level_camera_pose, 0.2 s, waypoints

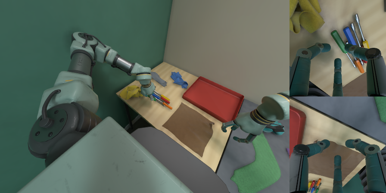R 435 486 170, 0 100 0, -75 0 -66, 40, tips 0 -28 147, 24 14 147, -24 14 146. L 38 535 451, 19 96 22, 63 -29 72, 36, tips 0 26 147, 23 -13 147, -23 -13 147. Base. Camera 592, 0 77 64, 100 0 0
R609621293500600500425500434040t500500500i500500500m500500500 L510634363519596522563471572036t500500500i500500500m500500500 B500500500

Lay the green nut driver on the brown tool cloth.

R609622293500600500425500434040m499501501 L510637363519596522563471572036
